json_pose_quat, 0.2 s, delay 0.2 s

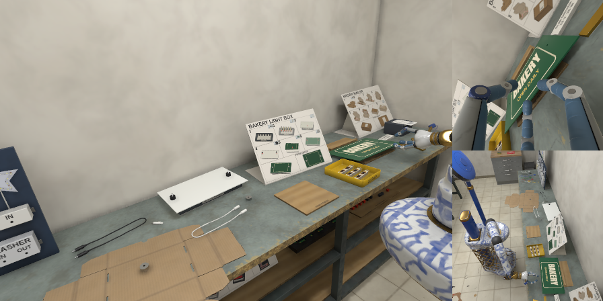R 492 -550 94, 95 -6 -30, -31 0 -95, 38, tips 0 -27 146, 23 14 146, -24 14 146. Base. Camera -100 768 594, 82 -45 -36, -52 -85 -10
{"arm": {"position": [0.492, -0.550, 0.094], "rotation": [0.400, -0.559, 0.583, -0.433], "gripper": 0.038, "thumb": [0.000, -0.027, 0.146], "index": [0.023, 0.014, 0.146], "middle": [-0.024, 0.014, 0.146]}, "base": [0.000, 0.000, 0.000]}

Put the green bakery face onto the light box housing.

{"arm": {"position": [0.489, -0.553, 0.081], "index": [0.023, 0.013, 0.146]}}
